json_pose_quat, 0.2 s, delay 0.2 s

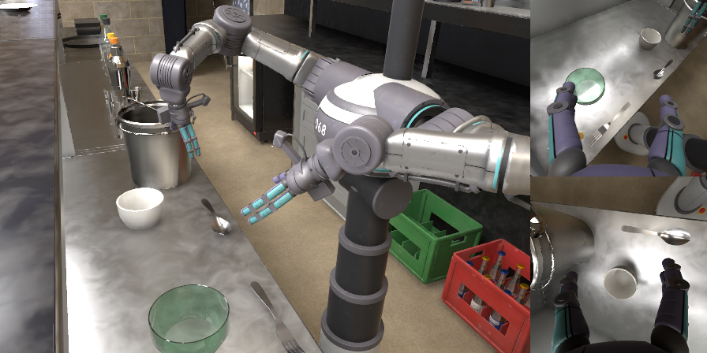R 339 -223 1057, -14 -33 -93, -25 92 -29, 83, tips 0 -50 96, 8 50 97, -8 49 97. L 305 144 1107, 48 -60 -64, -73 -68 9, 83, tips 0 50 96, 8 -49 97, -8 -49 97. Camera 522 643 1421, -35 -81 -46, -92 39 1
{"right": {"position": [0.339, -0.223, 1.057], "rotation": [0.088, 0.111, -0.977, 0.160], "gripper": 0.083, "thumb": [0.000, -0.050, 0.096], "index": [0.008, 0.050, 0.097], "middle": [-0.008, 0.049, 0.097]}, "left": {"position": [0.305, 0.144, 1.107], "rotation": [0.206, 0.837, -0.343, 0.373], "gripper": 0.083, "thumb": [0.000, 0.050, 0.096], "index": [0.008, -0.049, 0.097], "middle": [-0.008, -0.049, 0.097]}}

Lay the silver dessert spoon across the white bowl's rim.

{"right": {"position": [0.315, -0.169, 1.016], "rotation": [0.218, 0.471, -0.827, 0.217], "thumb": [0.000, -0.049, 0.096], "index": [0.008, 0.049, 0.097]}}
